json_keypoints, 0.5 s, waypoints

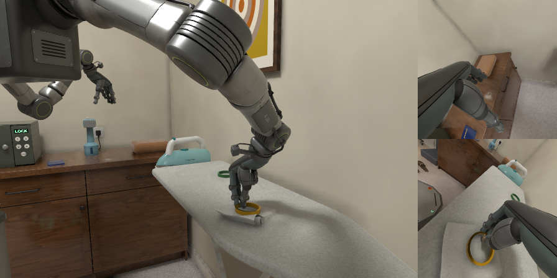R 280 -603 902, -1 -1 -100, 71 70 -1, 1, tips 18 45 148, 29 64 150, 8 64 149, -12 51 66, -26 50 60. L 729 265 1195, 0 0 -100, -100 0 0, 114, tips 18 13 147, 25 -124 148, 5 -124 149, -15 -125 145, -33 -123 122. Camera -483 -795 1205, 92 35 -15, 35 -93 -1
{"right": {"points": [281.4, -602.2, 1022.2, 272.5, -610.4, 902.3, 287.3, -595.8, 902.0], "thumb": [18.3, 45.2, 148.3], "index": [28.6, 63.9, 149.6], "middle": [8.1, 63.6, 149.4], "ring": [-11.8, 51.5, 66.2], "little": [-26.2, 50.3, 60.5]}, "left": {"points": [729.2, 264.5, 1315.2, 661.9, 264.8, 1195.3, 796.1, 264.7, 1195.0], "thumb": [17.9, 12.6, 147.0], "index": [25.1, -124.1, 148.4], "middle": [4.8, -124.5, 149.1], "ring": [-14.9, -125.3, 144.6], "little": [-33.4, -123.0, 122.4]}}

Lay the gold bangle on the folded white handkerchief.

{"right": {"points": [281.4, -602.2, 1022.3, 269.1, -613.7, 902.6, 290.5, -592.5, 902.1], "thumb": [18.2, 39.0, 148.3], "index": [28.8, 70.1, 149.7], "middle": [8.2, 69.9, 149.5], "ring": [-11.9, 50.7, 67.5], "little": [-25.5, 49.3, 61.5]}, "left": {"points": [728.9, 264.5, 1315.3, 661.7, 264.6, 1195.3, 795.9, 264.6, 1195.2]}}
